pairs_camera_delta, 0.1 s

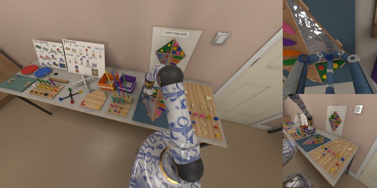R 62 34 872, 0 61 80, -56 -66 50, 20, tips 0 -19 146, 15 8 147, -15 9 146. Base. Camera 1520, 0 -60 -80

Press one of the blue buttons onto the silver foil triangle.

position x=-14 y=+3 z=+26 rotation rx=+0.5 ry=-0.3 rz=+0.3 grip=-15 thumb thumb_x=+0 thumb_y=+3 thumb_z=-1 index index_x=-4 index_y=-2 index_z=-2 middle middle_x=+4 middle_y=-3 middle_z=-2 | base forward=+0 left=+0 turn_left=+0.0
